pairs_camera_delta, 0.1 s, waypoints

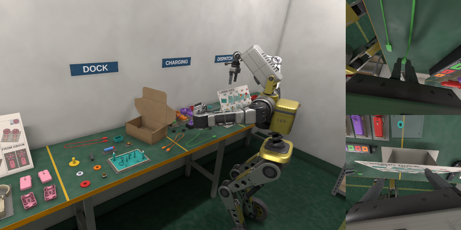R 493 -277 1698, -5 92 40, 56 -30 77, 110. L 266 92 1504, 43 68 60, -51 -36 78, 12. Base. Camera 1507, 5 -92 -40

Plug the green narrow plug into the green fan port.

R: position x=-1 y=+0 z=+0 | L: position x=-22 y=-57 z=-7 rotation rx=-5.9 ry=+6.8 rz=+15.1 grip=-12
